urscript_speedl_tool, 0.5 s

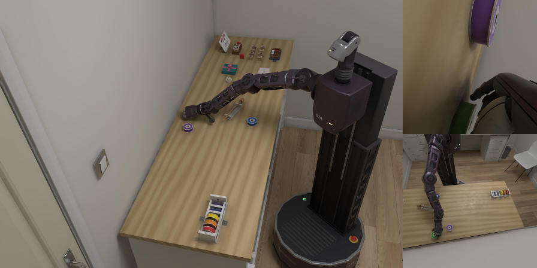R -171 1437 1791, -29 56 77, -94 0 -35, 49, tips 13 -3 105, 13 81 106, 6 36 62, -8 34 55, -18 33 50. Base. Camera 2271, -4 67 74, 100 7 0

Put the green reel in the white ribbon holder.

speedl(in_tool([-0.001, 0.000, 0.000, 0.00, 0.00, 0.00]), a=5)
rq_move(156)
set_thumb([0.000, 0.025, -0.001])
set_index([0.000, -0.027, -0.001])
set_middle([0.000, 0.000, 0.000])
set_ring([0.000, 0.000, 0.000])
set_little([0.000, 0.000, 0.000])
set_base([0.000, 0.000, 0.000])
